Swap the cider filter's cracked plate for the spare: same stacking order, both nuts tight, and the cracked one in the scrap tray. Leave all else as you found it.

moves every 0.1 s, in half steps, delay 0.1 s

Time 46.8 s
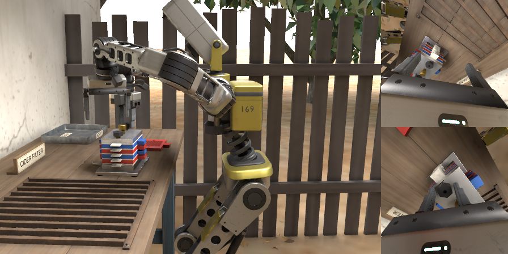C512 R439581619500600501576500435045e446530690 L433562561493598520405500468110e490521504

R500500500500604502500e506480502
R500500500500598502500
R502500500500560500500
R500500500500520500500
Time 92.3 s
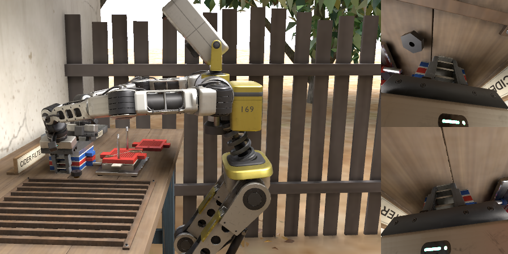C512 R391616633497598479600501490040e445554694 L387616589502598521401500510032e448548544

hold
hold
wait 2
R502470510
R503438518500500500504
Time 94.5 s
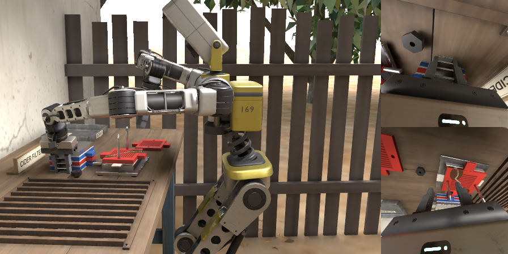C512 R452582622471595492527500404053e449525699 L387616589502598521401500510031e448548544

R538538424500546502500
R517558429498536502500e499508390
R501560442498526500500e498520422
R494550458498518498500
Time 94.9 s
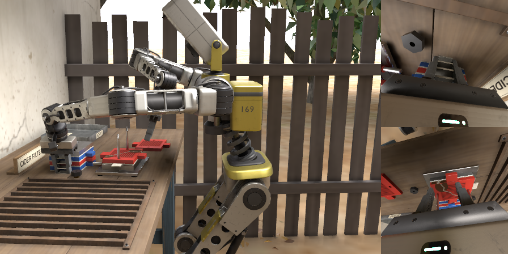C512 R459591606468595502496500400053e447523671 L387616589502598521401500510031e448548544

R495528478
R498508494
hold
hold
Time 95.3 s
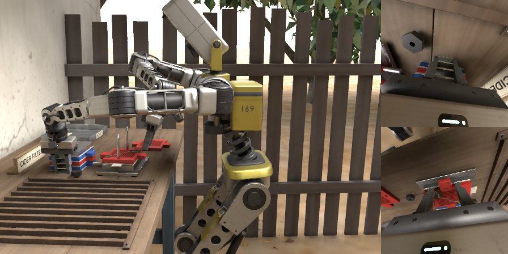C512 R458596602469595503490500401053e447526664 L387616589502598521401500510031e448548544

R490520500
R480540503
R482540503
R488530501
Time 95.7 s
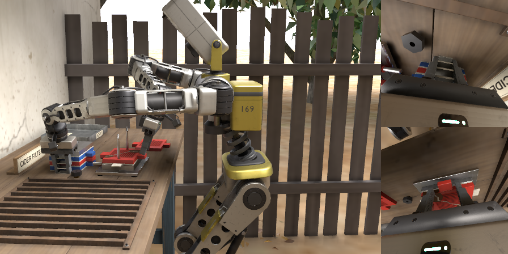C512 R456602602469595503490500400053e446529665 L387616589502598521401500510031e448548544

R494516500
hold
R500500500
R500500500500500502460
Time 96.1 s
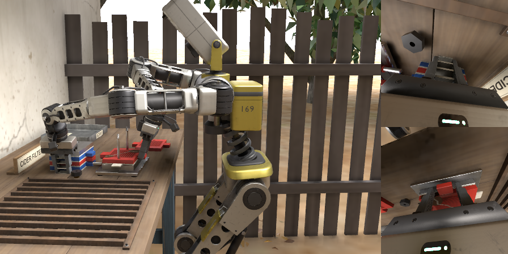C512 R455605602469595503490500400053e445531665 L387616589502598521401500510031e448548544

R500500500500500502460
R500500500500500500465
hold
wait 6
R500478500
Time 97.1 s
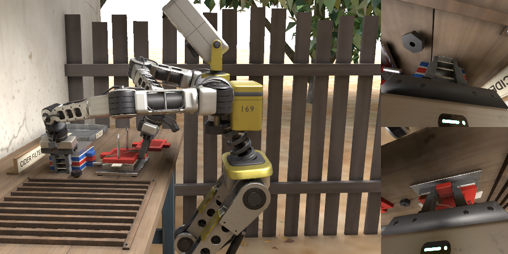C512 R455605602469595503490499400036e446531664 L387616589502598521401500510031e448548544

R500454500
R500436500
R502426502
R502422500e514456507
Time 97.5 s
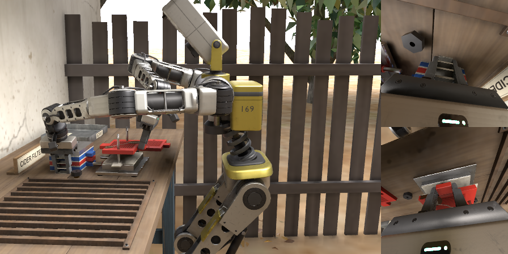C512 R455594602469595502490499400036e446528666 L387616589502598521401500510031e448548544

R500422500
R500424502
R496434508
R484458531
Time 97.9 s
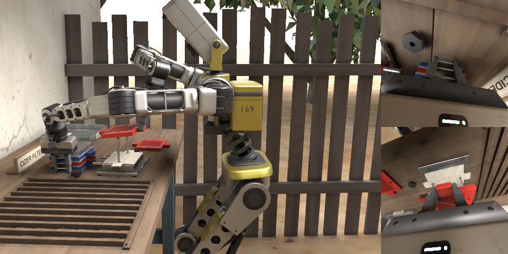C512 R454578602470595502491499400036e449519669 L387616589502598521401500510031e448548544

R467480554
R454494574
R444498587
R441500593
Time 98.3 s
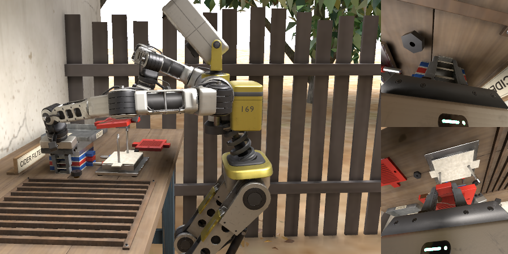C512 R446574615469595502491499400036e449518682 L387616589502598521401500510031e448548544

R441502593502502502500e517516597
R441506593e523518593
R440508591e526522587
R440514589e530526581
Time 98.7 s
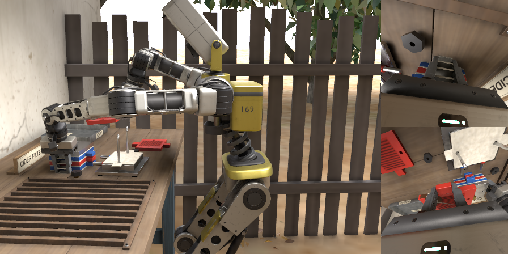C512 R433575636469595503490500401036e452523704 L387616589502598521401500510031e448548544

R440518589
R438520587
R438524587
R438528585
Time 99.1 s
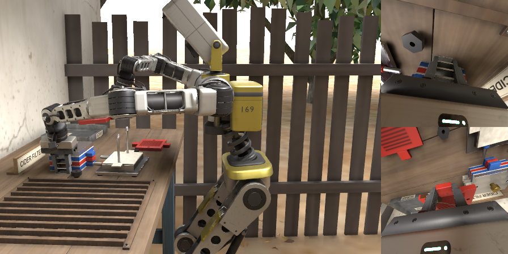C512 R420579656469595503490500401036e459530721 L387616589502598521401500510031e448548544

R438530585500502502500
R440530585e526522533
R440530583e523516527
R438530583e517516519
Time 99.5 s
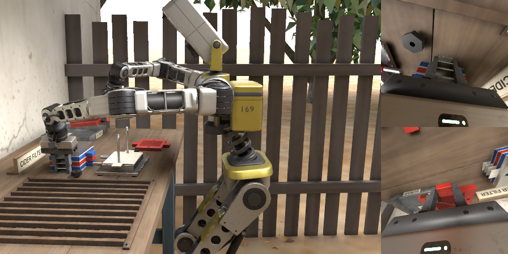C512 R406586675469595503489499401036e465536730 L387616589502598521401500510031e448548544

R438530585
R438530585
R438530585
R440528583
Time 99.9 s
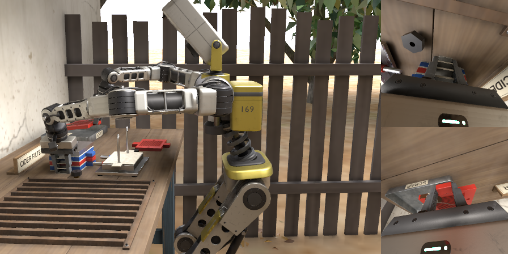C512 R392594694469595503489500401036e468541734 L387616589502598521401500510031e448548544

R442528579
R447524567
R459518552500502502500
R477508527e490496491
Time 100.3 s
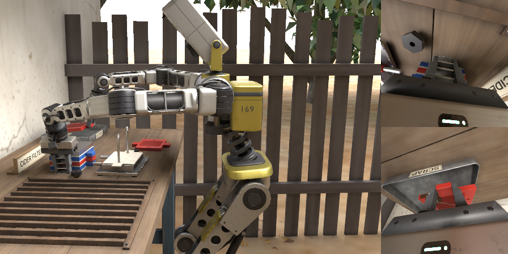C512 R381600711470595503489500401036e466545732 L387616589502598521401500510031e448548544

Re496492496
hold
hold
hold
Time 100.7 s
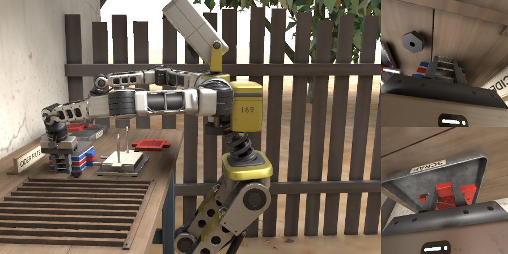C512 R379601713469595503488500401036e465544731 L387616589502598521401500510031e448548544

hold
hold
R500498498
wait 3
R502520502
R504542502502498502500
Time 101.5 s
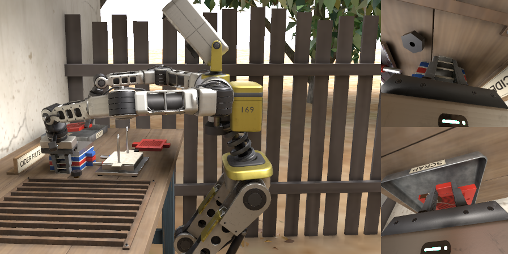C512 R379601712469595503488499401036e465544731 L387616589502598521401500510031e448548544

R504550502
R500544502
R500534502
R502524500
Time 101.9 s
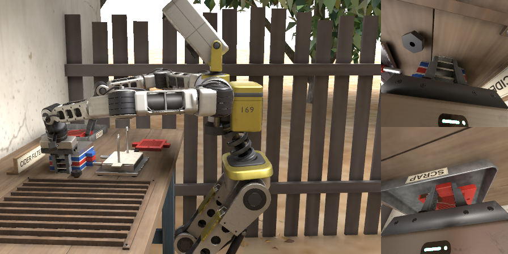C512 R379610713468595504489500401036e465548731 L387616589502598521401500510031e448548544

hold
R502508500500500494516
hold
hold
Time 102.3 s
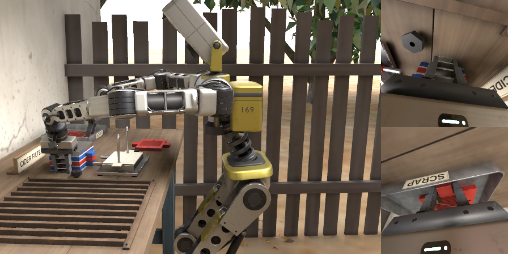C512 R379614713468595504489501401052e465550731 L387616589502598521401500510031e448548544

hold
hold
hold
R506470500
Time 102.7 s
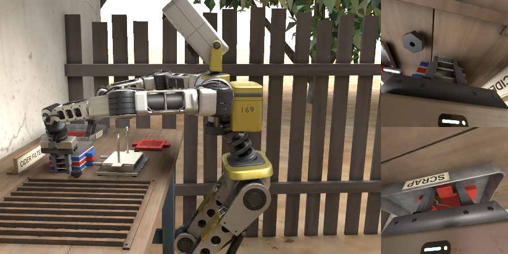C512 R379614713469595504489501401052e465550731 L387616589502598521401500510031e448548544

R514442497
R530440491
R545456480500500496500
R564474467498500494500e529484525
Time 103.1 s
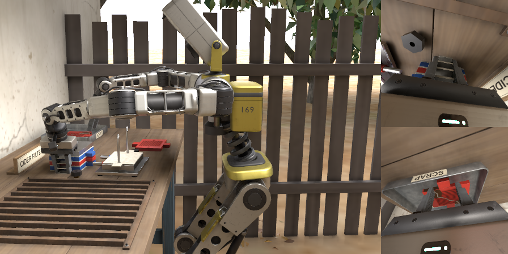C512 R384603711469595504489501401052e468546734 L387616589502598521401500510031e448548544

R582490456498500492500e537486528
R594498451500500490500
R596502449500500490500
R594500447498500490500
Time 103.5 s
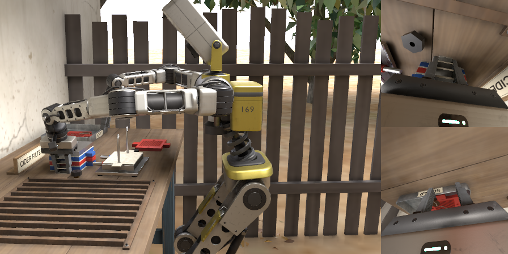C512 R402601701475597503489501401052e475544739 L387616589502598521401500510031e448548544

R596498447498500490500
R596498447500498490500
R594500449500498490500e512496507
R588502452498500490500e508490504
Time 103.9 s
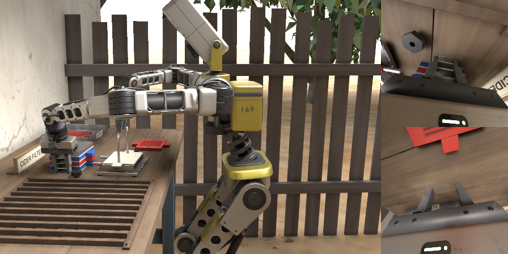C512 R423600690481598503490501401052e480544743 L387616589502598521401500510031e448548544

R576508458498500492500e504496502
R551522473500500494500
R525532487
R510524494
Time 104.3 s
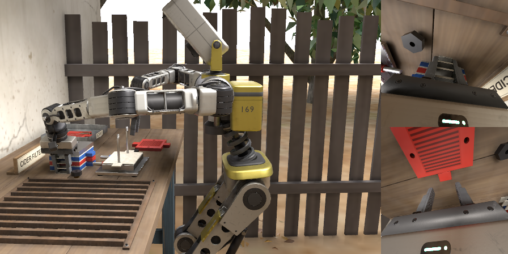C512 R437603682485599502490501401052e482543743 L387616589502598521401500510031e448548544

R504510498
hold
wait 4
R498500502
hold
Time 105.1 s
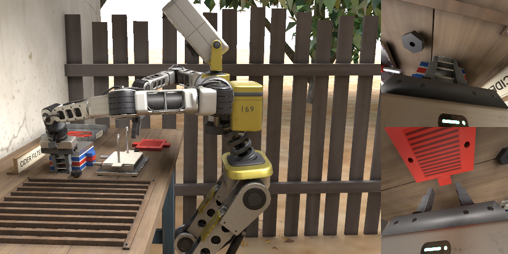C512 R438606682486599502490501401052e481545743 L387616589502598521401500510031e448548544

hold
hold
R502524500
R504544498498500498500
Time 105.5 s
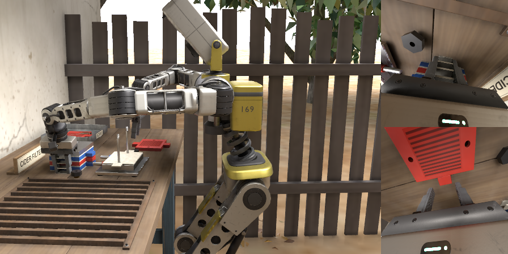C512 R437606682486599502490501401052e481545743 L387616589502598521401500510031e448548544

R504544498
R504534498
R502518500
R500504500
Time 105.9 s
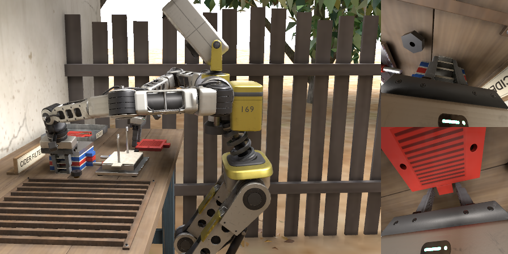C512 R438615682487599501490500401052e481548743 L387616589502598521401500510031e448548544

hold
R500500500500500500460
R500500500500500500460
R500500500500500500460
R500500500500500500490
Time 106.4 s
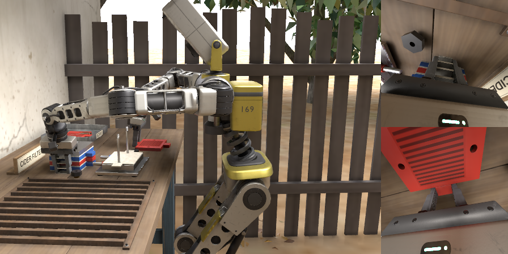C512 R438615682487599501490500401036e480548743 L387616589502598521401500510031e448548544

R500500500500500500490
R500500500500500500490
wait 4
R500468498
R498434494
R493416476
R488412457e463460476
